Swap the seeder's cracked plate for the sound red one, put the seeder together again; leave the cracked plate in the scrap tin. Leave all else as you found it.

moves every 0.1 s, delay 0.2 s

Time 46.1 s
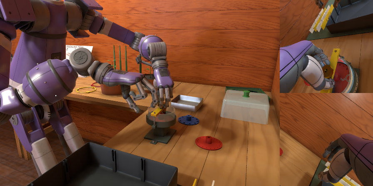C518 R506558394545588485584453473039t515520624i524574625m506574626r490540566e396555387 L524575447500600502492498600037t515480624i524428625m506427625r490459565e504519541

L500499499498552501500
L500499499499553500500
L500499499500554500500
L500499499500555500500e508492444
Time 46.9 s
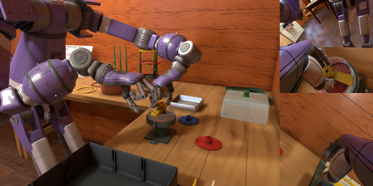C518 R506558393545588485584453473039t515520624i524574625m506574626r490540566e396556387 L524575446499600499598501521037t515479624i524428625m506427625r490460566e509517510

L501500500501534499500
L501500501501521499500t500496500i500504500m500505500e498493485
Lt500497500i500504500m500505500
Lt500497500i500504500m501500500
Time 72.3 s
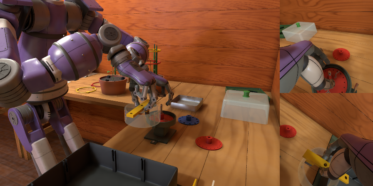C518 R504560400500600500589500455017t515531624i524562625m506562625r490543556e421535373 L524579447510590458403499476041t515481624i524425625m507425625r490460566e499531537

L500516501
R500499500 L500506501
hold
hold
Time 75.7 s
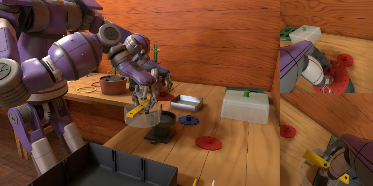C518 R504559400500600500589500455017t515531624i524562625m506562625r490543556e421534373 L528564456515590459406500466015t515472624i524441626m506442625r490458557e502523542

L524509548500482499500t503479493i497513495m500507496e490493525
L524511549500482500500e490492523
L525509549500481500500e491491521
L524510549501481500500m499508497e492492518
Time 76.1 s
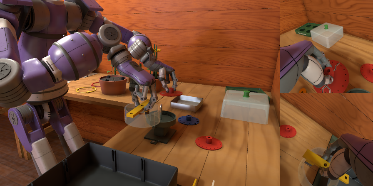C518 R504560400500600500589500455017t515531624i524562625m506562625r490543556e421535373 L538568474524590463417500444015t515471624i524441626m507442625r490457556e499521551

L524510548501481500500e492493515
L524509548500482500500e493493513
L525509549500481500500e494493512
L524511549500481500500e495495509
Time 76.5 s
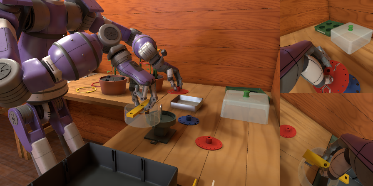C518 R504559400500600500589500455017t515531624i524562625m506562625r490543556e421534373 L550572498534590472438500422015t515471624i523441626m506442625r490457556e494517561

L525509547500482499500e496496506
L525510549501482500500e498497504
L524511547501481500500
L523512545500481500500
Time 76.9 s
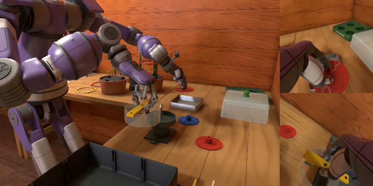C518 R504560400500600500589500455017t515531624i524562625m506562625r490543556e421535373 L561577519540590483461500408015t515471624i523441626m506442625r490457556e493515564

L519519536500485500500
L513527526500490500500
L506529513
L502527505
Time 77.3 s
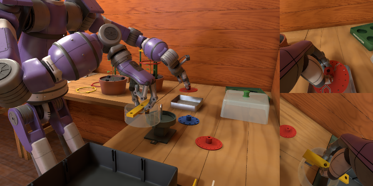C518 R504560400500600500589500455017t515531624i524562625m506562625r490543556e421535373 L570585535543590492483499402015t515471624i523441626m506442625r490457556e493518562

L500517501
hold
L500500500t503480494i498514495m500507497
hold
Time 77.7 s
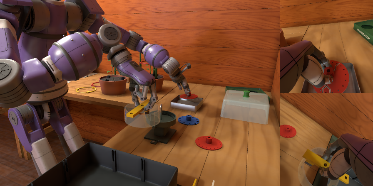C518 R504560400500600500589500455017t515531624i524562625m506562625r490543556e421535373 L571593536543590492483499401015t515471624i523441626m506442625r490457556e493522560

L499500498501500500500
L496500490503500503500
L493502483505500506500
L494508486504500505500e507505485
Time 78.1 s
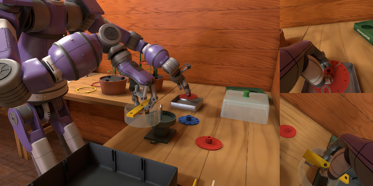C518 R504560400500600500589500455017t515531624i524562625m506562625r490543556e421535373 L570593536543590493484501401015t515471624i524441626m507442625r490457556e493522559

L498514494
L500515499i497515494
L499517500
L500516500
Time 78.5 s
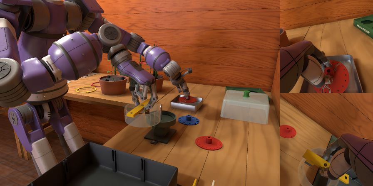C518 R504560400500600500589500455017t515531624i524562625m506562625r490543556e421534373 L568597531538593497483504401015t515471624i524441626m507442625r490457556e495524554

Rt503519494m499492497 L500516500t503484496i497511496m500505498
L500510500t501495499i499504499m500502499
Lt500501500i500499500m500499500
Lt500501500i500499500m500498500
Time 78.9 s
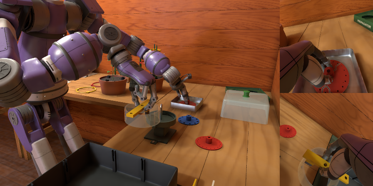C518 R504560400500600500589500455017t516531624i524563625m506562625r490543556e421534373 L568604531538593497483504401015t515472624i525441626m507442625r490457556e495528551

Lt500502500i500498500m500498500
Lt500502500i500498500m500497500
Lt500505500i500493500m500493500r500501502
Li499492499m500492500r500501505
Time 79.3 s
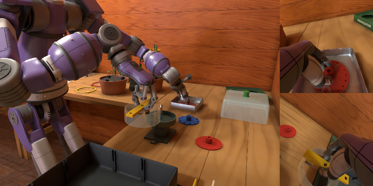C518 R504560400500600500589500455017t516531624i524563625m506562625r490543556e421534373 L568604531538593497483504401020t514474624i525438626m507439625r490457556e495528551

Lt500502500r500502506
Lt501498500r500502506
Rt501519493i498489496m500492497 Li499500500r500501505
hold
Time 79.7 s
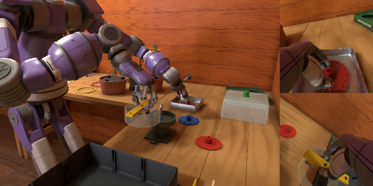C518 R504560400500600500589500455017t516531624i524563625m506562625r490543556e421534373 L568604531538593497483504401031t514478624i524431625m507432625r490459561e495528551

Lr500500502
Lm499500500
Lr500500501
L500497500t500503500i500497500m500497500
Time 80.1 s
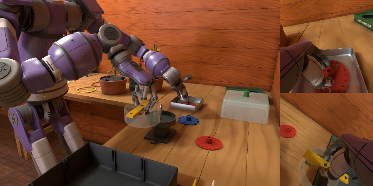C518 R504560400500600500589500455017t515531624i524562625m506563625r490543556e421534373 L568604531538593497483504401029t515475624i523431625m506431625r490460566e495528551

L500484500t500506500i500493500m500494500
L500469499t500506500
L500460495
L500460490500501500500i500499500
L500469483500506500500e504486506
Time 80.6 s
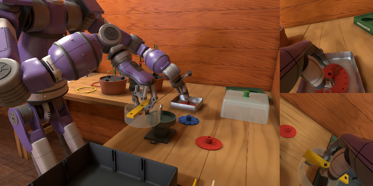C518 R504560400500600500589500455017t515531624i524562625m506563625r490543556e421534373 L568595531538592497483504401040t515481625i523425625m506426625r490460566e495523555

L501477478499511500500
L501486471499516500500
L501492467498518500500
L500498463498519500500
